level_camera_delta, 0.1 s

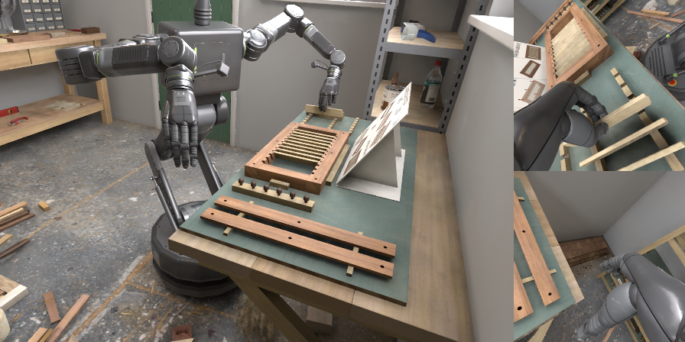R -139 346 736, 0 100 0, 20 0 -98, 96, tips 15 -12 123, 21 106 124, 4 106 125, -13 107 122, -28 104 102. L 331 477 1540, 3 100 6, 40 -7 91, 0, tips 15 -39 123, 24 -54 126, 7 -54 125, -10 -40 61, -21 -40 55. Base. Camera 1333, 2 47 88, 100 -5 0

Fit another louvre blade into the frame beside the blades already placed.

R500500500500500500500 L487472465503500498499t506459475i494522489m497521487r500500498l500500498 B500500500
